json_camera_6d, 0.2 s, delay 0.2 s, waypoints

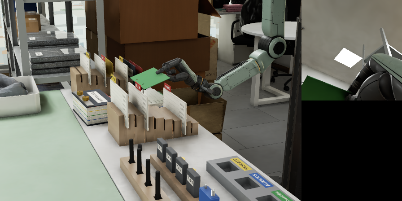R 38 -112 1780, -94 21 -27, -19 -98 -9, 0, tips 19 49 148, 22 62 150, 8 54 75, -13 51 68. Base. Camera 583, -1 -95 -31
{"arm": {"position": [0.038, -0.112, 1.780], "rotation": [0.283, 0.033, -0.959, -0.193, -0.977, -0.090], "gripper": 0.000, "thumb": [0.019, 0.049, 0.148], "index": [0.022, 0.062, 0.150], "middle": [0.008, 0.054, 0.075], "ring": [-0.013, 0.051, 0.068]}, "base": [0.000, 0.000, 0.000]}

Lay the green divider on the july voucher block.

{"arm": {"position": [0.039, -0.103, 1.782], "rotation": [0.314, 0.048, -0.948, -0.138, -0.986, -0.095], "gripper": 0.000, "thumb": [0.027, 0.085, 0.129], "index": [0.030, 0.025, 0.128], "middle": [0.008, 0.054, 0.076], "ring": [-0.013, 0.050, 0.068]}, "base": [0.000, 0.000, 0.000]}
